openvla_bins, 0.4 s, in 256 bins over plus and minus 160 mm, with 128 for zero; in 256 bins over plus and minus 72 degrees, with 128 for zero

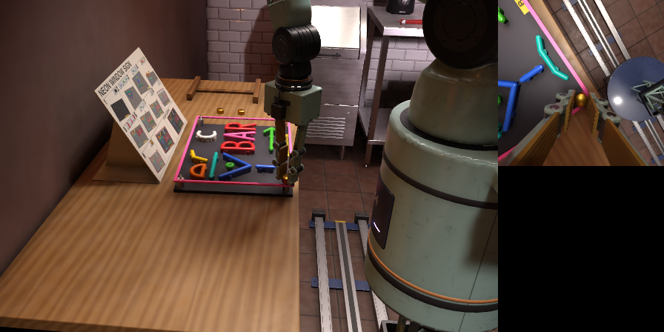R 101 17 1274, -2 88 48, 72 35 -60, 25. Base. Camera 694, 2 -88 -48

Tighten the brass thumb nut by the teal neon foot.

128 128 128 127 183 158 19 128 128 128
